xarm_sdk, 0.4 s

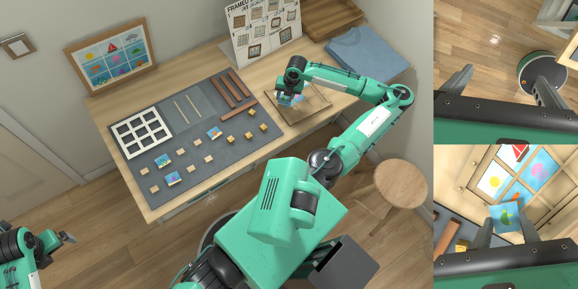R 408 -511 70, -1 0 -100, -81 -58 1, 46. L 423 521 267, 0 0 -100, 0 -100 0, 110. Base. Camera 75 247 1188, 29 -30 -91, -67 -74 3
right.set_servo_cartesian([408.4, -511.4, 70.3, 179.5, 0.0, -54.4])
right.set_gripper_position(353)
left.set_servo_cartesian([422.9, 521.5, 266.6, 179.9, 0.1, 0.0])
left.set_gripper_position(850)
base.move(0.0, 0.0, 0.0)

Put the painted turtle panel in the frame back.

right.set_servo_cartesian([395.2, -567.6, 70.8, 179.4, -0.1, -71.7])
right.set_gripper_position(337)
